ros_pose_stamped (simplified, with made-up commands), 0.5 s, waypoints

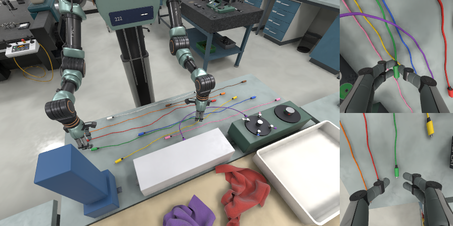R 531 -399 934, 0 0 -100, 99 -16 0, 28, tips 0 -23 146, 12 22 147, -12 22 146. L 592 175 898, 1 -1 -100, -85 52 -1, 5, tips 0 11 145, 12 -11 147, -12 -11 146. Base. Camera 1034 -165 1571, -61 23 -76, 39 92 -3
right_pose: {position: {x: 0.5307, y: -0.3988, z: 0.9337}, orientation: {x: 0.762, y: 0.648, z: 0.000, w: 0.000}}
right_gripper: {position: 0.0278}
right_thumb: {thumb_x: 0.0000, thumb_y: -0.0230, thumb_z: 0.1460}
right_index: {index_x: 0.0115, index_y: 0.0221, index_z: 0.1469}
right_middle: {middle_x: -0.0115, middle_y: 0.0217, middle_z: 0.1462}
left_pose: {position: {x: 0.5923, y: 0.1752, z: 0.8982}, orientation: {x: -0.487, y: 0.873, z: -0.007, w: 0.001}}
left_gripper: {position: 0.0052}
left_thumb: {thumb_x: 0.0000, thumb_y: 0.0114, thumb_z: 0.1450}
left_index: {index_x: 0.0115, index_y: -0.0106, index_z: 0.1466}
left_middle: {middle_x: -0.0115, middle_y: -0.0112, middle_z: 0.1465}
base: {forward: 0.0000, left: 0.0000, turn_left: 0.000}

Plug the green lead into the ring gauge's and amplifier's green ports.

right_pose: {position: {x: 0.5328, y: -0.3973, z: 0.8755}, orientation: {x: 0.761, y: 0.648, z: 0.000, w: 0.000}}
right_gripper: {position: 0.0285}
right_thumb: {thumb_x: 0.0000, thumb_y: -0.0230, thumb_z: 0.1461}
right_index: {index_x: 0.0115, index_y: 0.0225, index_z: 0.1470}
right_middle: {middle_x: -0.0115, middle_y: 0.0218, middle_z: 0.1461}
left_pose: {position: {x: 0.5924, y: 0.1752, z: 0.8981}, orientation: {x: -0.488, y: 0.873, z: -0.007, w: 0.001}}
left_gripper: {position: 0.0000}
left_thumb: {thumb_x: 0.0000, thumb_y: -0.0172, thumb_z: 0.1278}
left_index: {index_x: 0.0115, index_y: 0.0125, index_z: 0.1350}
left_middle: {middle_x: -0.0115, middle_y: 0.0117, middle_z: 0.1348}
